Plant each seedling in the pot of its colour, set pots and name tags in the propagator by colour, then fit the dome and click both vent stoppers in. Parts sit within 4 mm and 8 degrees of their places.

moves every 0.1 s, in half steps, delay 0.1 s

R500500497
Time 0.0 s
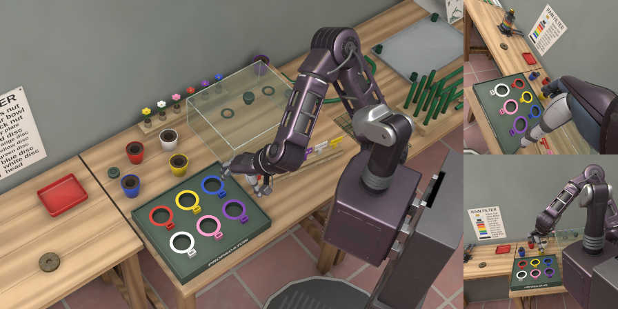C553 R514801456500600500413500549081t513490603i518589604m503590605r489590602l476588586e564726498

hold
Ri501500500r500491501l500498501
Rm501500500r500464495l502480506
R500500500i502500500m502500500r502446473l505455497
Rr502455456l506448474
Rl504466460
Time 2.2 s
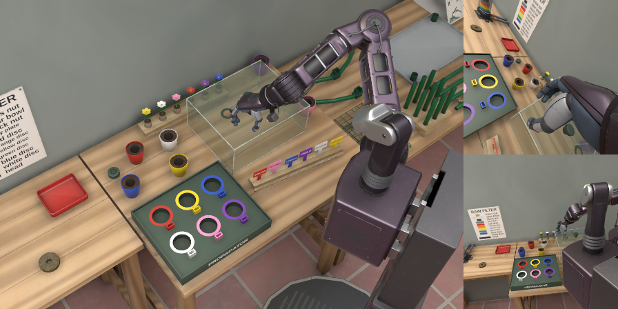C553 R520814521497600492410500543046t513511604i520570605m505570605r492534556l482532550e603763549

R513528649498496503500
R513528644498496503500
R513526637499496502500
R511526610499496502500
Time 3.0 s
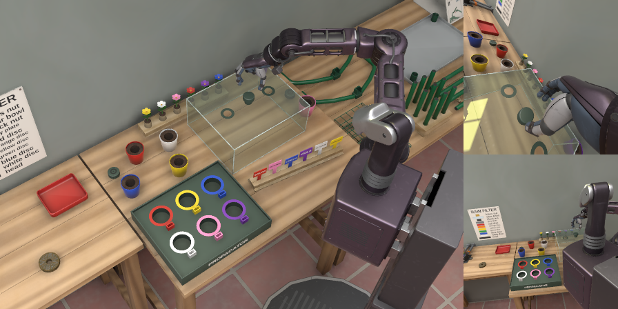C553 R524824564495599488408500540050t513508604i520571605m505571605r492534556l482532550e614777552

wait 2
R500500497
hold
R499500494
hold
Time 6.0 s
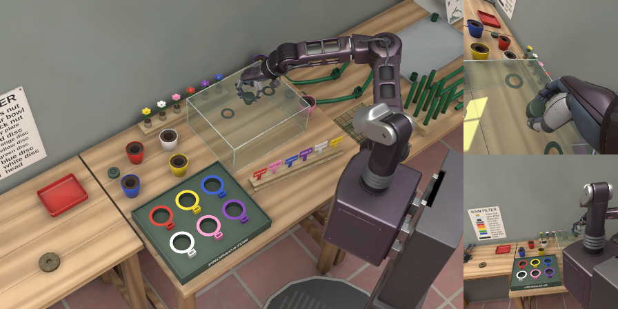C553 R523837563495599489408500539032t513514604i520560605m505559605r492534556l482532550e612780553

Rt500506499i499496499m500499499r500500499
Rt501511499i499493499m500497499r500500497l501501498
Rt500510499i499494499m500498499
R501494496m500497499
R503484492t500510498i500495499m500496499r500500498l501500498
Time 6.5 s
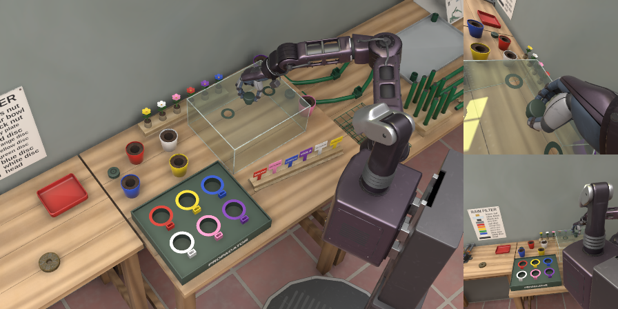C553 R523837563495599489408500539030t513516604i520559605m505559605r492534553l482533548e613780553

R509478485500502500500r500500498
R518482473500506500500t501512498i500494499m500495499r500500498l500500498
R524488466500508500500t502513498i499493499m500494498r500500498l500500498
R525494464500506500500t502514497i499492498m500493497r500500498
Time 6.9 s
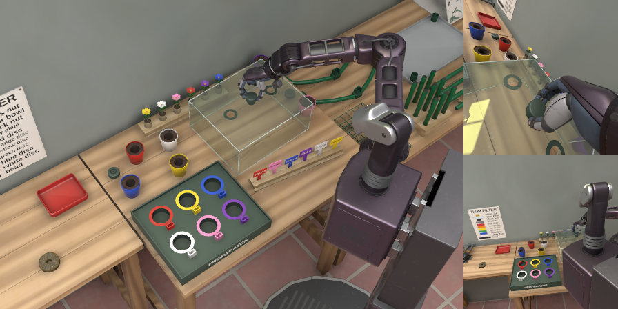C553 R526834559495599489409500542029t512517604i520559606m505559605r492534551l482533546e616781552

R518496473500504500500r500500498l500500498
R509498485t502516496i499490497m500491497r500500498
Rr500501498
hold
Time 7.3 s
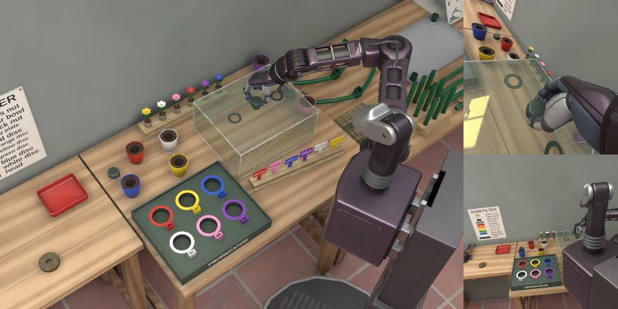C553 R529834556495599489410500543028t513517604i521558605m506558605r492534549l482533544e619782552

hold
R498508499500502500500
R496516499500504500500
R497516498i498491498r500501499l500501499
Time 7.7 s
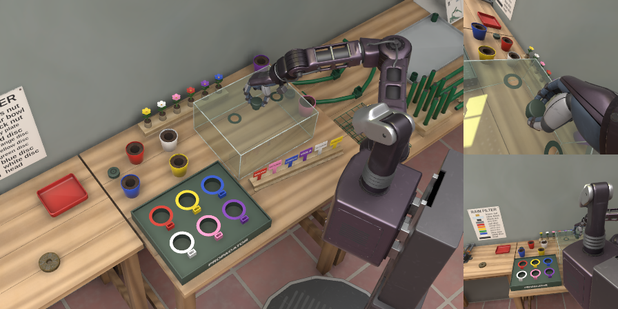C553 R528836556495599489410500544028t513517604i521557605m506558605r492534548l482533544e618782552

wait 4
Rt501509499i499495499m500496499
Rt500501500i501500500m500499500
Rt500498500i500502500m500502500
Rt500496500i500504500m500504500
Rt500490500i500512500m500512500r500500501l500500501
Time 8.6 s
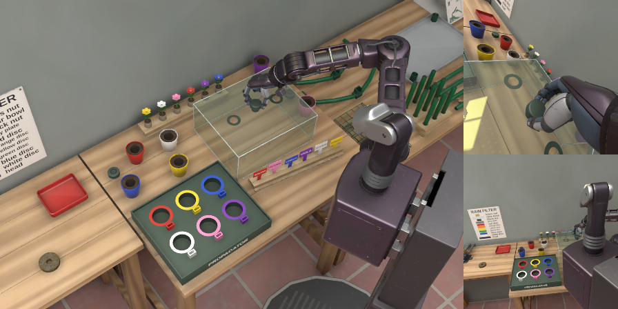C553 R528837556495599489411500545032t513515605i521559606m506559605r492535547l482534543e618782552

Ri500512500m500512500l501498502
R500500500t500495500i500508500m500508500r500499505l500499504
Rt500500499r500499504
Rt500502500l500500502
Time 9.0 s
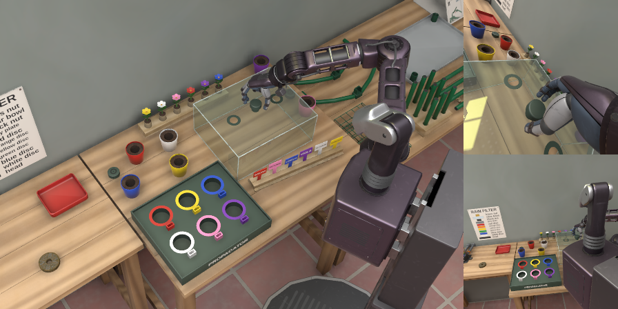C553 R528836556495599489411500545051t513506605i520571606m506571605r492535550l482533546e618782552

R500500497t500501500r500500502l500500501
R500490497l500500501
R500470500r500500502l500500501
R502438501l500500501
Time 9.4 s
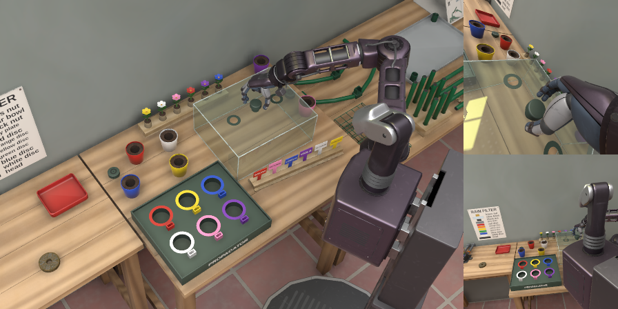C553 R528836556495599489411500545050t513508605i520571606m506571605r492534553l482533547e618782552

R503408502r500499502l501500502
R502388501
R500382500
R500394497l500500501
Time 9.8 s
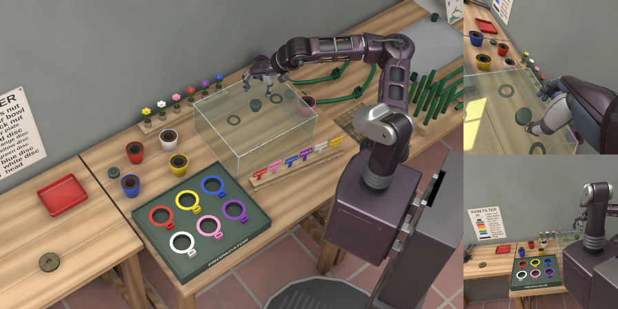C553 R529818557494599489411500545050t513508605i520571606m506571605r492533555l482533549e619778551

R500420497
R500450497
R500478497
hold
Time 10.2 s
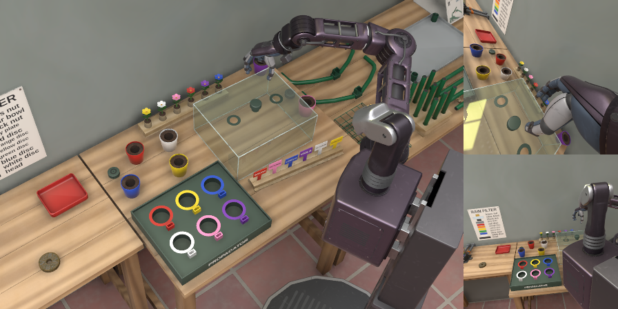C553 R529804557495599489411500545050t513508605i520571606m506571605r492533555l482533550e618775551

hold
B500500501
B497496511
B493489529
B489482547
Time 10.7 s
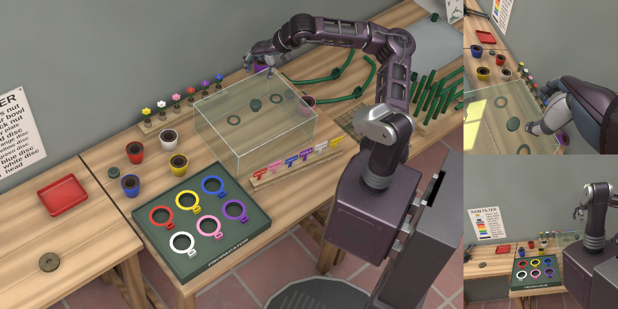C553 R527804555495599489410500543050t513508605i520571606m506571605r492533555l482533550e616775553

B488479555
B489480552
B491485540
B495492521
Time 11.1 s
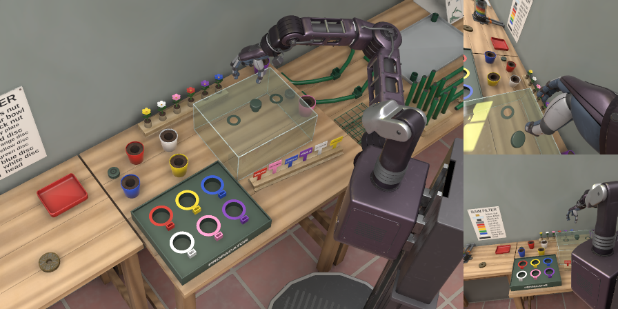C553 R518804549497599488404500529050t513508605i520571606m506571605r492533555l482533550e606775559

hold
hold
hold
hold
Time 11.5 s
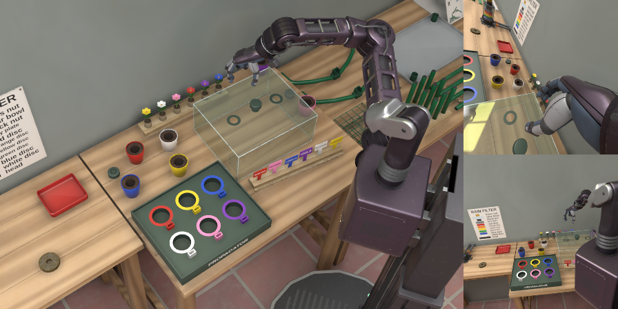C553 R517804548497599488404500527050t513508605i520571606m506571605r492533555l482533550e605775559

hold
hold
hold
hold
R500506497e502508501
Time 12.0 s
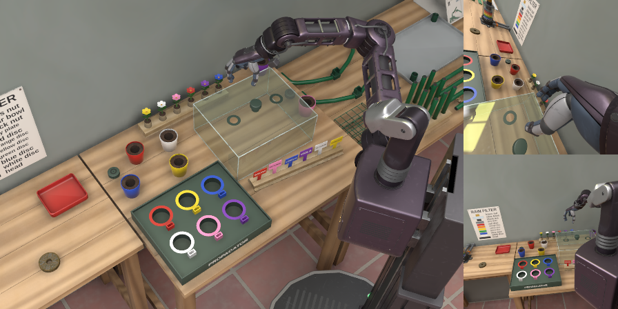C553 R517804548497599488404500527050t513508605i520571606m506571605r492533555l482533550e605775559

R500520497e502522501
R501536498e503536500
R501550498e503548500
R500554497e503552500
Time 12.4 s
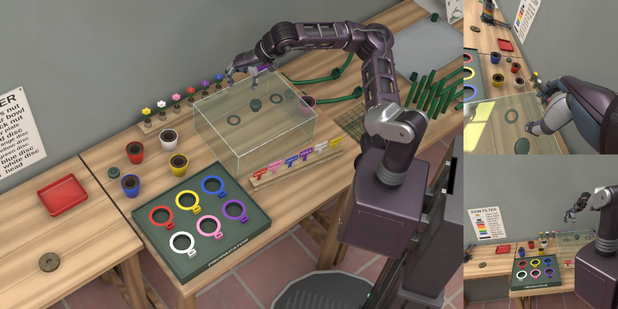C553 R517811548497599488404500527050t513508605i520571606m506571605r492533555l482533550e606780559

R500554497e502552501
R500544497e500546500
R500544497e502546501
R500538497e500542500
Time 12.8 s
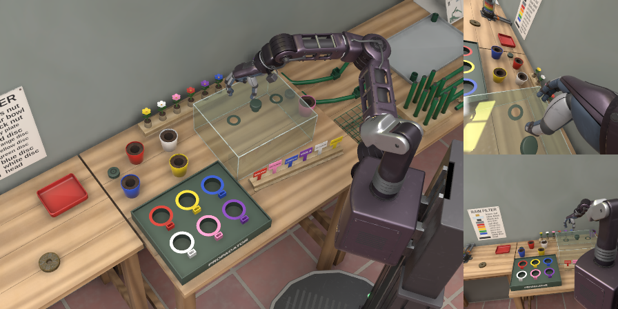C553 R517820548497599488404500527050t513508605i520571606m506571605r492533555l482533550e606789559

R500540500e500544500
R500538500e501542498
R500534497e500542500
Re500526500
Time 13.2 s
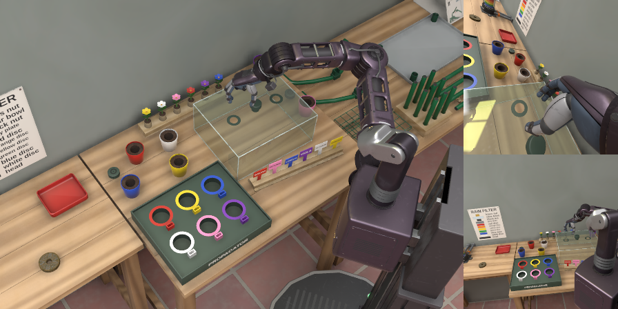C553 R517828548497599488404500527050t513508605i520571606m506571605r492533555l482533550e606797559

R500504497
hold
hold
hold
hold
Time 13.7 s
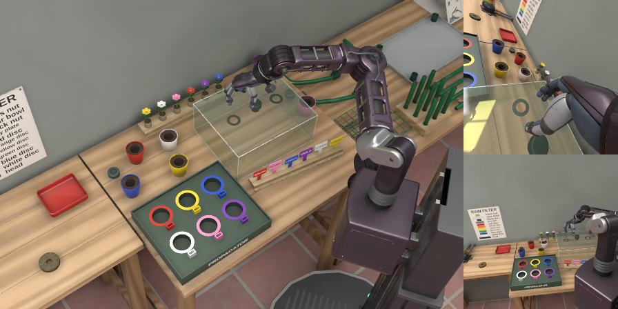C553 R517828548497599488404500527050t513508605i520571606m506571605r492533555l482533550e605799559

Rt500499500i499502500m499497499
Rt500493501i497508501m498483492
Rt500487500i495514500m499470476
Rt500484499i494515498m500471463
Rt500488498i495510497m502483469
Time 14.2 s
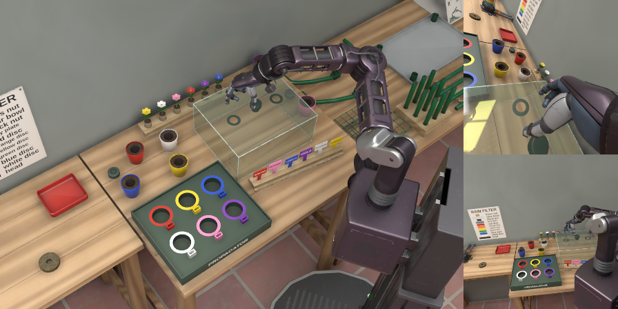C553 R517828548497599488404500527054t513496605i516584606m504542583r492533555l482533550e605799559

hold
Rm500498494
Rm500500496
R500500500t500504501i500496500
